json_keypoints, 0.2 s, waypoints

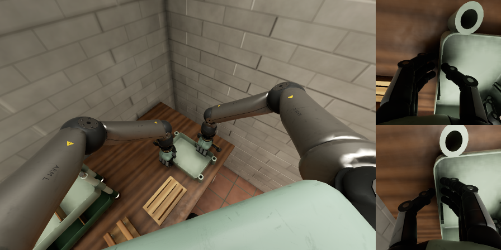R 507 -239 34, 1 1 -100, -57 82 0, 9, tips 0 -15 145, 23 12 147, 0 12 147, -23 11 147. L 504 -22 33, 1 0 -100, 59 -81 0, 11, tips 0 14 145, 23 -13 147, 0 -14 147, -23 -12 147. Base. Camera 128 -23 830, 59 -17 -79, -28 -96 0
{"right": {"points": [505.7, -239.4, 154.0, 515.5, -250.7, 34.1, 498.7, -226.7, 34.0], "thumb": [0.0, -15.0, 144.6], "index": [23.0, 12.2, 147.1], "middle": [0.0, 12.1, 147.1], "ring": [-23.0, 11.4, 146.8]}, "left": {"points": [503.2, -22.8, 152.7, 513.2, -35.0, 32.7, 495.0, -9.8, 32.7], "thumb": [0.0, 14.5, 144.9], "index": [23.0, -12.7, 146.6], "middle": [0.0, -14.3, 146.7], "ring": [-23.0, -11.5, 146.7]}, "base": [0.0, 0.0, 0.000]}

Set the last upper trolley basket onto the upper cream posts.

{"right": {"points": [505.9, -238.9, 153.9, 513.1, -246.6, 33.9, 501.5, -229.9, 33.9], "thumb": [0.0, -11.0, 145.6], "index": [23.0, 6.2, 147.1], "middle": [0.0, 6.0, 147.1], "ring": [-23.0, 5.4, 146.8]}, "left": {"points": [503.2, -22.6, 152.8, 510.6, -31.0, 32.8, 497.8, -13.4, 32.8], "thumb": [0.0, 9.5, 144.9], "index": [23.0, -7.7, 146.7], "middle": [0.0, -9.3, 146.7], "ring": [-23.0, -6.5, 146.7]}, "base": [0.1, -0.1, 0.000]}
